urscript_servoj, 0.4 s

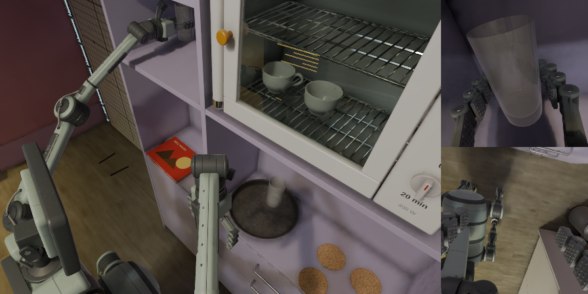R joints 160 49 -125 101 -45 105 -135, 412 -249 350, 0 0 -100, 0 -100 0, 116. L joints 124 25 -96 31 -108 44 23, 875 381 588, 97 20 -16, 20 -98 0, 62. Torso joints 259. Camera 163 -528 1008, 51 51 -70, 70 -71 0
servoj([2.7975, 0.8510, -2.1771, 1.7665, -0.7828, 1.8350, -2.3636]) # right
rq_move(0) # right
servoj([2.1684, 0.4389, -1.6716, 0.5414, -1.8874, 0.7653, 0.4005]) # left
rq_move(118) # left
set_torso([0.259])

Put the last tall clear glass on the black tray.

servoj([2.1901, 0.4077, -1.6544, 0.4859, -1.8636, 0.7881, 0.3511]) # left
rq_move(139) # left
